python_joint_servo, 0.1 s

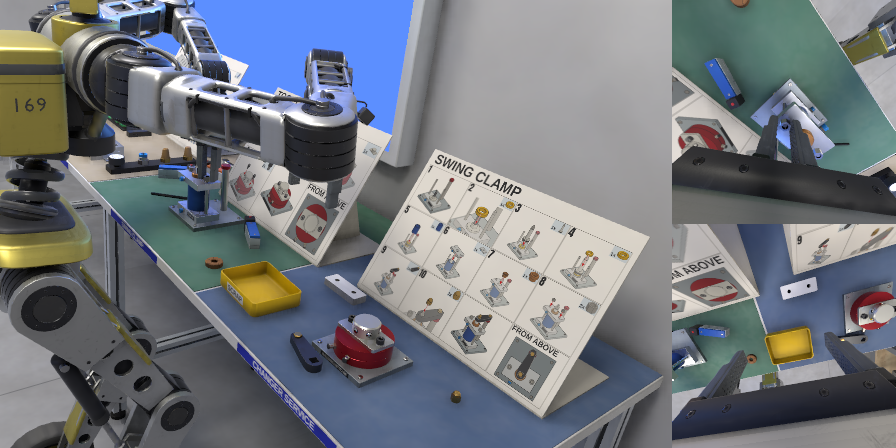R joints 88 69 -79 128 95 -97 59, 341 -261 197, 0 0 -100, 0 -100 0, 108. L joints 101 24 -109 127 -91 73 136, 294 55 119, 0 1 -100, -57 82 0, 18. Torso joints 364. Base. Camera -252 -1067 567, 58 71 -40, 80 -58 12
right.servo_j([1.529, 1.209, -1.377, 2.226, 1.650, -1.699, 1.023])
right.gripper.move(0.108)
left.servo_j([1.760, 0.423, -1.901, 2.210, -1.580, 1.273, 2.368])
left.gripper.move(0.018)
torso.move(0.364)
base.move(0.000, 0.000, 0.000)

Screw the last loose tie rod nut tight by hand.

left.servo_j([1.758, 0.424, -1.901, 2.210, -1.583, 1.272, 2.377])
